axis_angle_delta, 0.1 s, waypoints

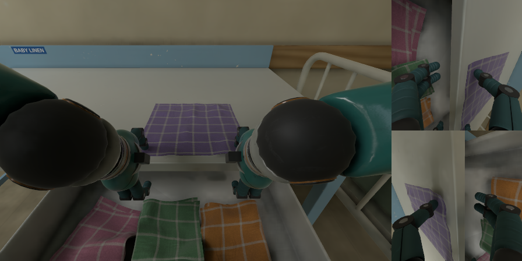R 470 -95 785, 65 -2 -76, -76 -1 -65, 69, tips 0 -45 146, 12 42 147, -12 42 147. L 464 112 788, 65 -1 -76, 76 1 65, 64, tips 0 41 146, 12 -40 147, -12 -39 146. Base. Head 0 34. Camera 196 0 1059, 83 0 -56, 0 -100 0

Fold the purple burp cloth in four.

right position: -0.4 0.0 -0.2; rotation: -0.03 0.99 0.14 1.1; gripper: 6.6; thumb: 0.0 0.2 0.0; index: 0.0 -0.1 0.0; middle: 0.0 -0.1 0.0
left position: -0.2 0.0 0.1; rotation: 0.23 0.97 -0.09 0.1; gripper: 6.3; thumb: 0.0 -0.1 0.0; index: 0.0 0.0 0.0; middle: 0.0 0.1 0.0
base: 0.0 0.0 0.0
